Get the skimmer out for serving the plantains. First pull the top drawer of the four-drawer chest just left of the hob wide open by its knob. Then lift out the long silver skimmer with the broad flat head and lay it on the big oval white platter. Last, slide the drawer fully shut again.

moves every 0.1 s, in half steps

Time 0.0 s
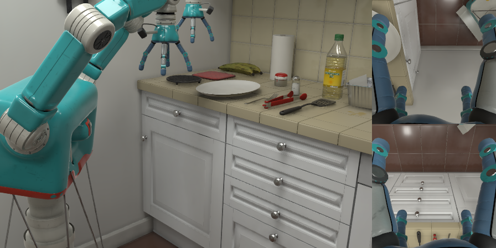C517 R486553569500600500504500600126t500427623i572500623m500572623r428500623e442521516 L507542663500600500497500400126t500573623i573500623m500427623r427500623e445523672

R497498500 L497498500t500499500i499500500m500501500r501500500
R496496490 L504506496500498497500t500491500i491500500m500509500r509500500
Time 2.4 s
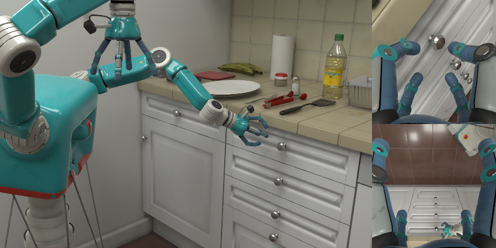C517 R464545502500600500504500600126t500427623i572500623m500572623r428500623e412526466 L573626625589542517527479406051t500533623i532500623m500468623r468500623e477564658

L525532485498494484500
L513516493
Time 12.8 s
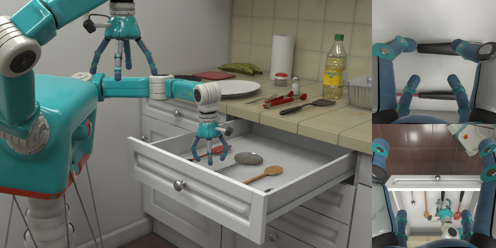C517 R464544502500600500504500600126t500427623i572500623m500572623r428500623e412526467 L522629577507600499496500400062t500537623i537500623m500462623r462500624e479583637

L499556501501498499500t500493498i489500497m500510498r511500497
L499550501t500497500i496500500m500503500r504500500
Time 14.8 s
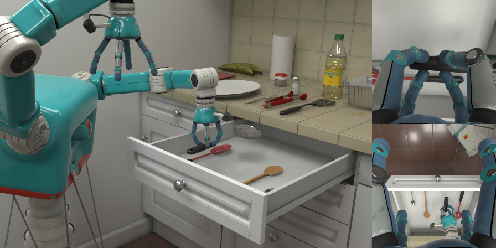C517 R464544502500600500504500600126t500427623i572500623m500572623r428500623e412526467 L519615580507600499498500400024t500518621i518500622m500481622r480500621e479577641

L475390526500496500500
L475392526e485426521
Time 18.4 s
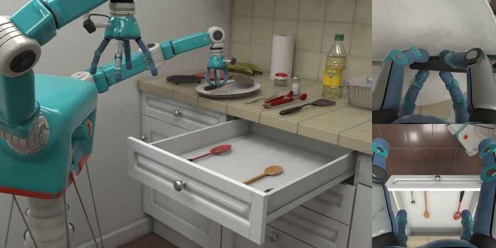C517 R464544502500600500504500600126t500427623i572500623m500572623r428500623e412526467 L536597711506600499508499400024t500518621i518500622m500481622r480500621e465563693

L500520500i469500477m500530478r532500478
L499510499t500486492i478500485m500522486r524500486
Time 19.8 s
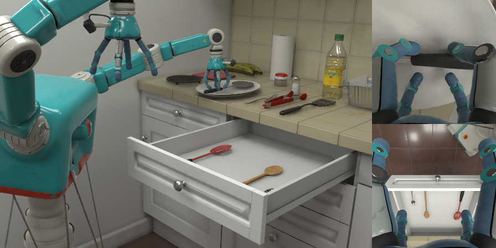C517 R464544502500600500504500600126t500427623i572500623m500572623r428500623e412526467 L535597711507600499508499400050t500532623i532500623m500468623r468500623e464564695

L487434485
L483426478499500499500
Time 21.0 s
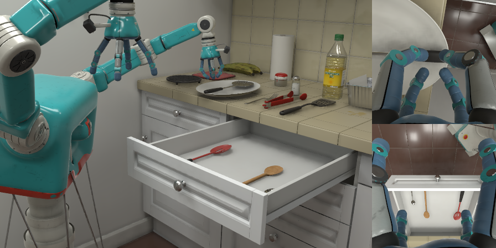C517 R464544502499600500504500600126t500427623i572500623m500572623r428500623e412526466 L528584692516599498510496401023t500518623i518500622m500482622r481500622e456560703

L463510397495498485500t500497499i496500499m500504499r504500499
L461512393495496485500t500490495i486500493m500514493r514500493
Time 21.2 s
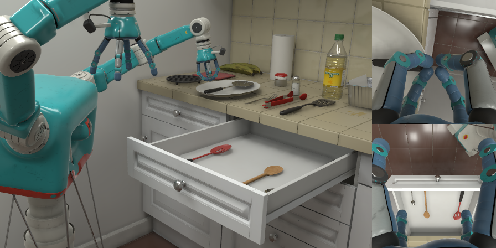C517 R464544502499600500504500600126t500427623i572500623m500572623r428500623e412526466 L525585681522598497510495401010t500513620i511500619m500489619r488500619e452561707

L460512392495496485500t500505503i506500504m500493504r494500504
L461514393494496483500t500498500i496500499m500504499r503500499
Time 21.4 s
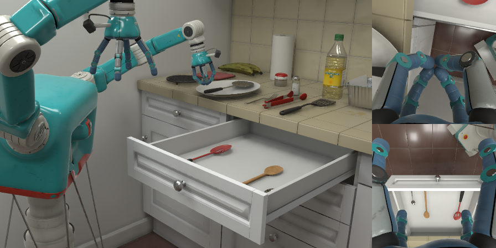C517 R464544502499600500504500600126t500427623i572500623m500572623r428500623e412526466 L521587669528596496511493401009t500512620i510500619m500490620r489500619e451562709

L461514393494496483500t500493497i489500494m500511494r510500495
L463512395495498485500t500503502i506500503m500495503r495500503
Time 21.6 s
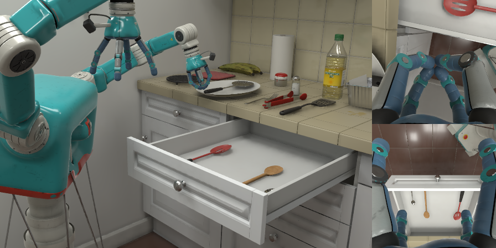C517 R464544502500600500504500600126t500427623i572500623m500572623r428500623e412526466 L518588661532595495512491401005t500511620i508500619m500492619r491500619e451562709

L463512392495498485500t500506503
L463512392494496483500
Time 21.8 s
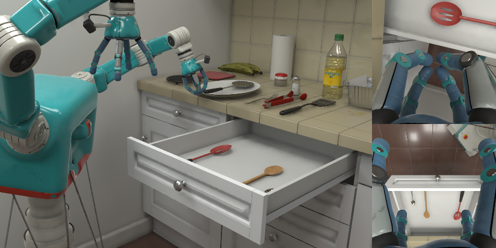C517 R464544502500600500504500600126t500427623i572500623m500572623r428500623e412526466 L513590646539592494513488402015t500515622i514500622m500487622r486500622e453562707

L463514395494496483500m500495502
L461514396495496485500
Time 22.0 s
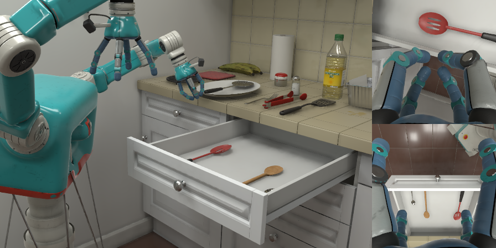C517 R464544502500600500504500600126t500427623i572500623m500572623r428500623e412526466 L510592635545589493513485402019t500516623i516500623m500484623r484500623e456562704

L463514395495496485500
L463514395495496485500e543488436
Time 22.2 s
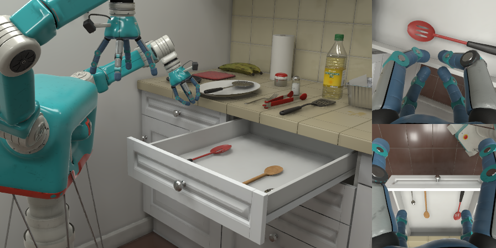C517 R464544502500600500504500600126t500427623i572500623m500572623r428500623e412526467 L506594623550586492514483402019t500517623i517500623m500484623r484500623e461561698

L461514396495498485500e541486429
L460514395495498485500e542488416
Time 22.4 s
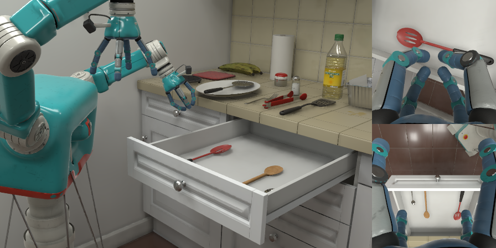C517 R464544502500600500504500600126t500427623i572500623m500572623r428500623e412526467 L502595612556583492513481403019t500517623i517500623m500484623r484500623e465560690

L461514393495496485500e541488403
L463514395495496485500
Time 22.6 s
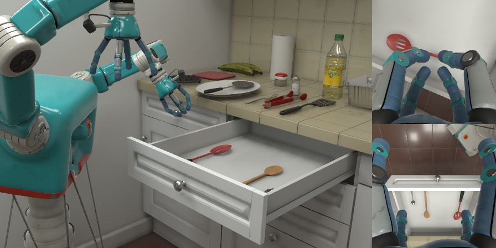C517 R464544502500600500504500600126t500427623i572500623m500572623r428500623e412526467 L499597603559580491514479403019t500517623i517500623m500484623r484500623e470558680

L460514395495496485500
L460516395495496485500
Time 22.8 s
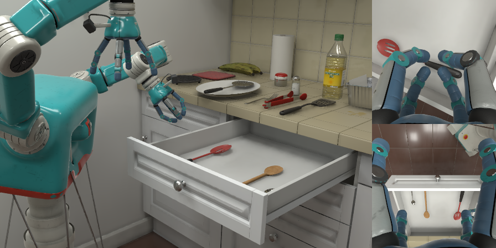C517 R464544502500600500504500600126t500427623i572500623m500572623r428500623e412526467 L494599589565576491514477404019t500517623i517500623m500484623r484500623e473558668

L460516395495496485500
L461516396495498485500
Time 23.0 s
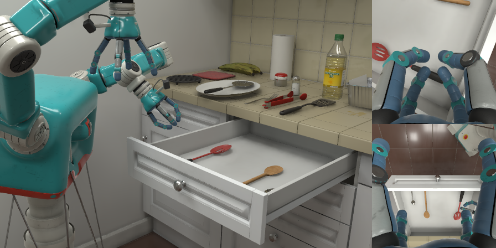C517 R464544502500600500504500600126t500427623i572500623m500572623r428500623e412526467 L491601578569572491514475404019t500517623i517500623m500484623r484500623e475557655

L461520396495498485500
L461528399495496485500
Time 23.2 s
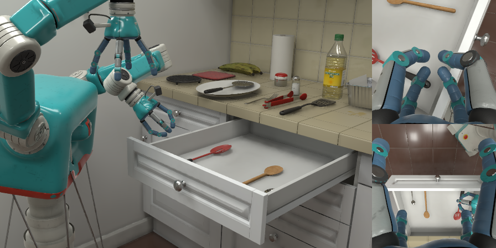C517 R464544502500600500504500600126t500427623i572500623m500572623r428500623e412526467 L487603566573567491513472405019t500517623i517500623m500484623r484500623e474558641

L467546410497496486500
L473568427497498489500e487556407
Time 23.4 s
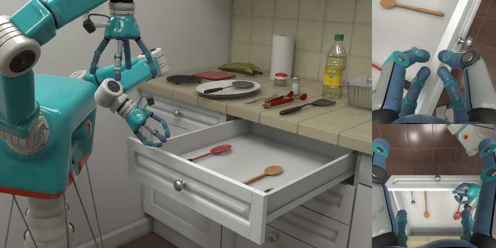C517 R464544502500600500504500600126t500427623i572500623m500572623r428500623e412526467 L484609557577563492514471405019t500517623i517500623m500484623r484500623e472560629

L482588452497500492500e503590439
L493602479e509600467
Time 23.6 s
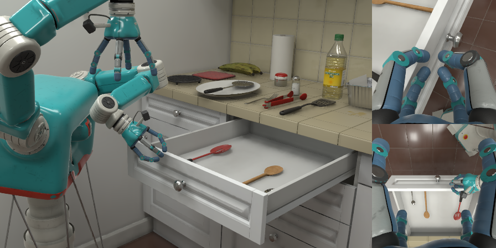C517 R464544502500600500504500600126t500427623i572500623m500572623r428500623e412526467 L482620553578562491513470406020t500517623i517500623m500484623r484500623e472569622

L509590506e510562496
L526564525e512518520
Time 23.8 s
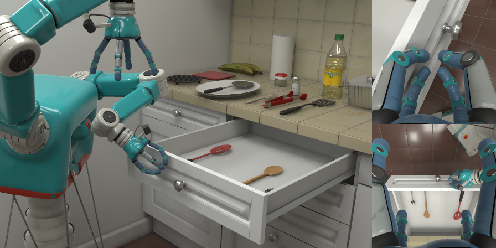C517 R464544502500600500504500600126t500427623i572500623m500572623r428500623e412526467 L484629554579561491513470406020t500517623i516500623m500484623r484500623e473577621

L539534538e516502538
L549512547e519494552
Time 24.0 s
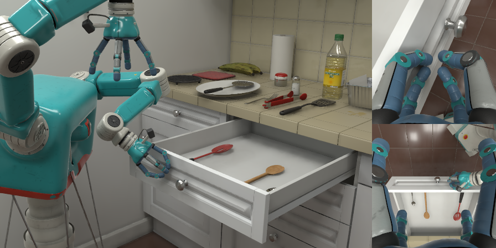C517 R463544502500600500504500600126t500427623i572500623m500572623r428500623e412526467 L486631556579561490512469405019t500517623i512500621m500484623r484500623e474577624

L560504558501496499500i506500502e519496558
L569504564506490494500i507500503m500499500
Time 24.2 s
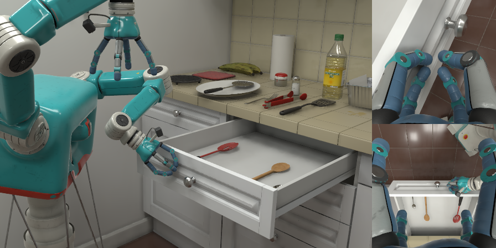C517 R463544502500600500504500600126t500427623i572500623m500572623r428500623e412526467 L492632562579560491512470405019t500517623i512500621m500484623r484500623e476576629

L575506569508488491500i508500503
L582504576507486490500i508500503
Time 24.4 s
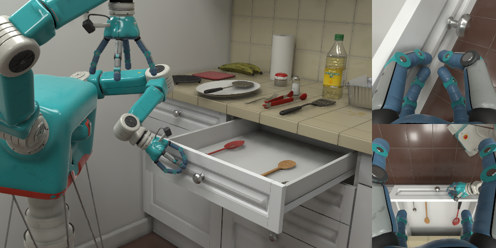C517 R463544502500600500504500600126t500427623i572500623m500572623r428500623e412526467 L499633568582558496515472405019t500517623i513500622m500484623r484500623e477576634

L588506585508484489500i509500503
L589508586508484489500
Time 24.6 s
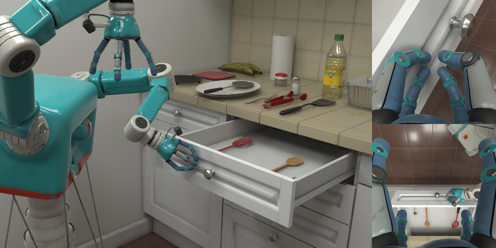C517 R464544502500600500504500600126t500427623i572500623m500572623r428500623e412526467 L510634579585553503519475405020t500517623i515500623m500483623r484500623e479576640

L588506585508484489500i508500503
L586506583508484489500i507500502
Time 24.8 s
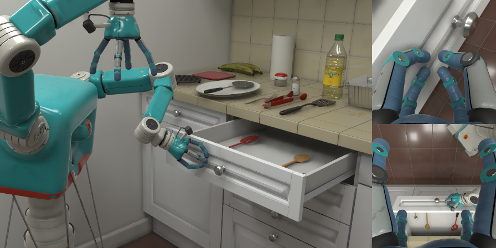C517 R463544502500600500504500600126t500427623i572500623m500572623r428500623e412526467 L519634587587549509523477405020t500517623i516500623m500483623r484500623e479576646

L588506585508484489500
L588506585508484489500
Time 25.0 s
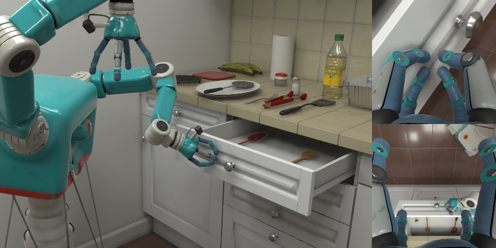C517 R463544502500600500504500600126t500427623i572500623m500572623r428500623e412526467 L528635595588545515527479406020t500517623i516500622m500483623r484500623e480577650

L588506585510484490500i508500503
L588506585511484488500e500506528
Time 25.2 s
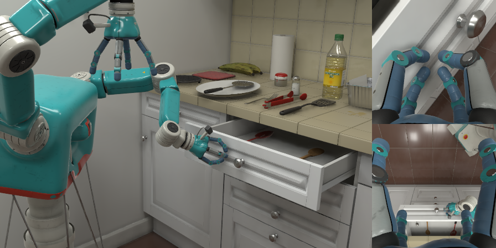C517 R463544502500600500504500600126t500427623i572500623m500572623r428500623e412526467 L537636603589540521531481407020t500517623i517500623m500483623r484500623e480578654

L588506588510484487500
L588506588508484489500
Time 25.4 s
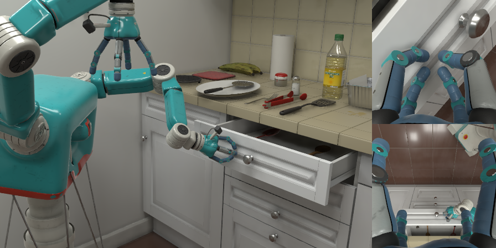C517 R463544502500600500504500600126t500427623i572500623m500572623r428500623e412526467 L545637612590535527535483408020t500517623i518500623m500483623r484500623e480579656

L588504588507486490500i506500503
L586502586506488491500
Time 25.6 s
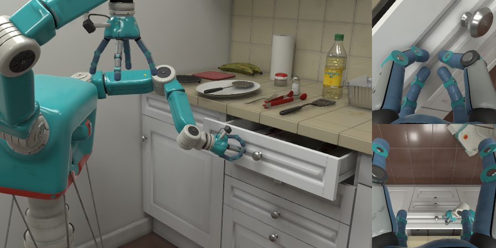C517 R463544502500600500504500600126t500427623i572500623m500572623r428500623e412526467 L554637620590531532538484409020t500517623i518500623m500483623r484500623e480581658

L586502586504492493500
L586498586i505500503
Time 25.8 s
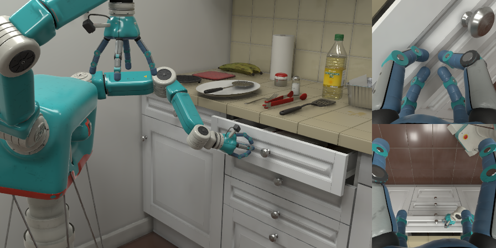C517 R463544502500600500504500600126t500427623i572500623m500572623r428500623e412526467 L561638626590529534539485409020t500517623i518500623m500483623r484500623e480583660

L579498582
L566496570i504500502
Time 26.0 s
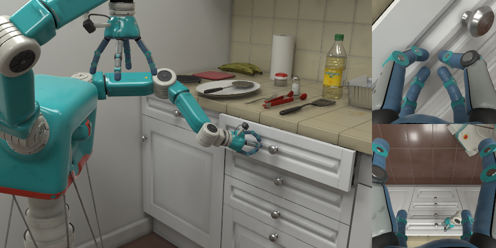C517 R464544502500600500504500600126t500427623i572500623m500572623r428500623e412526467 L571638636590529534539485409020t500517623i519500624m500483623r484500623e480585663

L549496553
L532494536
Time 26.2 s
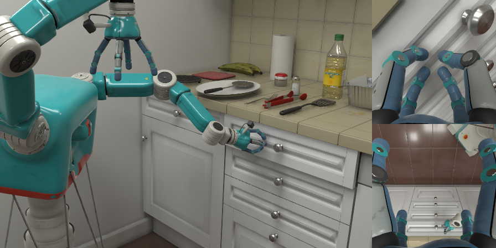C517 R464544502500600500504500600126t500427623i572500623m500572623r428500623e412526467 L575638640589529534540485409020t500517623i519500625m500483623r484500623e480586664

L519494524i502500501
L514494517
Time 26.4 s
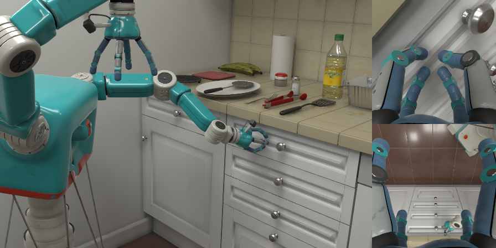C517 R464544502500600500504500600126t500427623i572500623m500572623r428500623e412526467 L578638643589529535540485410020t500517623i521500625m500483623r484500623e480587664

L513496513i498500499
L512496511i497500498
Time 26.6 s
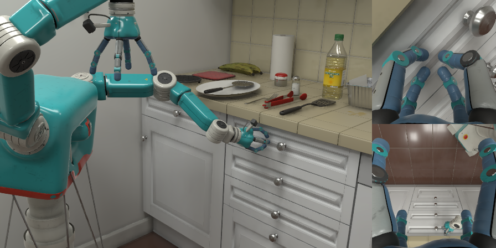C517 R463544502500600500504500600126t500427623i572500623m500572623r428500623e412526467 L579637644589528534540485410020t500517623i517500624m500483623r484500623e480587664

L509498511i498500499
hold
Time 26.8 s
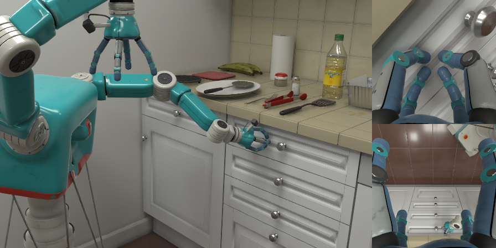C517 R463544502500600500504500600126t500427623i572500623m500572623r428500623e412526467 L579638644589529534540485409018t500517623i515500622m500485622r484500623e480588664

Li502500501
L504498507
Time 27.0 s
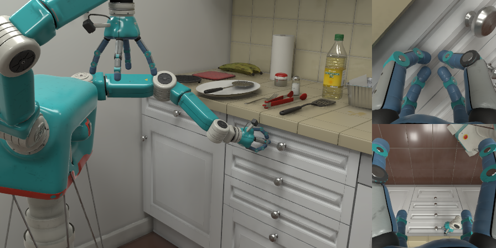C517 R463544502500600500504500600126t500427623i572500623m500572623r428500623e412526467 L579638644589529534540485410018t500517623i515500622m500485622r484500623e480588664

Li503500502m500497502
Lt500501500i505500502m500495502r499500500
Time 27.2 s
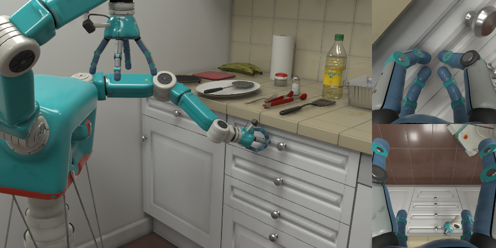C517 R463544502500600500504500600126t500427623i572500623m500572623r428500623e412526467 L579638644589529534540484410018t500517623i514500622m500485622r484500623e480588664

L496494501t500510500i515500502m500485502r490500500
L486486492t500515500i524500501m500477502r485500500
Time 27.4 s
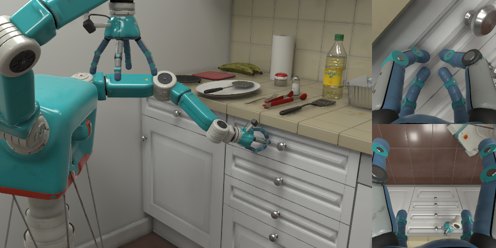C517 R464544502500600500504500600126t500427623i572500623m500572623r428500623e412526467 L578638644589529535540485410028t500521623i520500623m500480623r480500623e480588664

L470474474i525500500m500475501e500470497
L453466457i516500500m500483500
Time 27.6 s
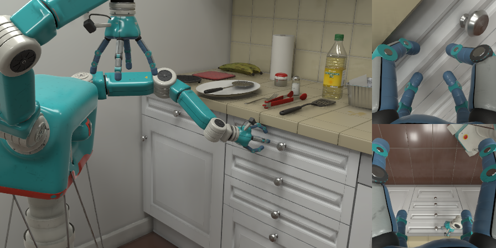C517 R464544502500600500504500600126t500427623i572500623m500572623r428500623e412526467 L575635640589529535540484410052t500530623i535500623m500465624r471500623e480585664

L441460446i502500500m500498499
L435456440i495500500m500505500
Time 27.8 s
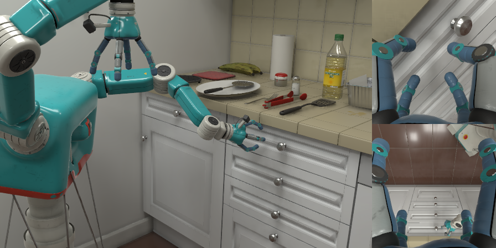C517 R464544502500600500504500600126t500427623i572500623m500572623r428500623e412526467 L568631634589529534540484410056t500532623i537500623m500462623r469500623e479580664

L437458442m500507500
L442462447i496500500
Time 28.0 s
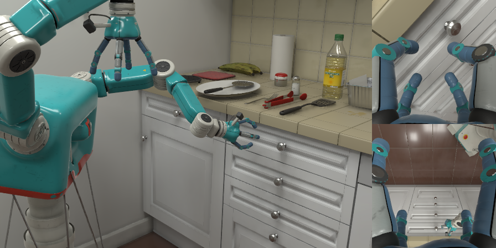C517 R464544502500600500504500600126t500427623i572500623m500572623r428500623e412526467 L563627630589529534540484410052t500532623i534500623m500466623r469500623e479576663

L454470458
L467478471
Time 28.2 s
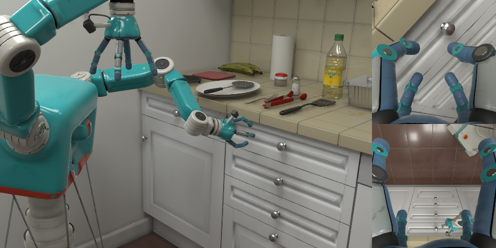C517 R464544502500600500504500600126t500427623i572500623m500572623r428500623e412526467 L558624624589529534540484410050t500532623i533500623m500468623r469500623e479574662

L481486485i499500500
hold
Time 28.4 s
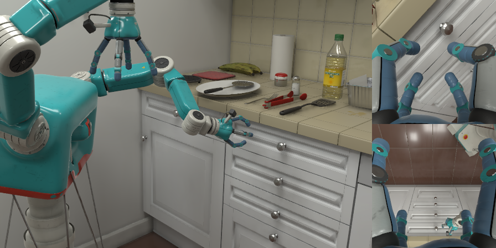C517 R464544502500600500504500600126t500427623i572500623m500572623r428500623e412526467 L556623623589529535540484410050t500532623i532500623m500468623r469500623e479573661

L499496499
hold
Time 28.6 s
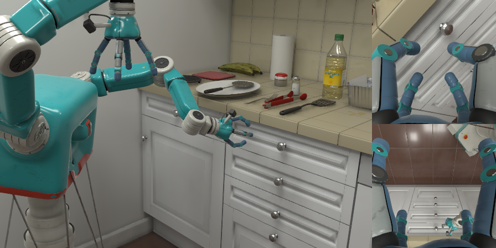C517 R464544502500600500504500600126t500427623i572500623m500572623r428500623e412526467 L556623623589529535540484410050t500532623i532500623m500468623r469500623e479573661

hold
hold
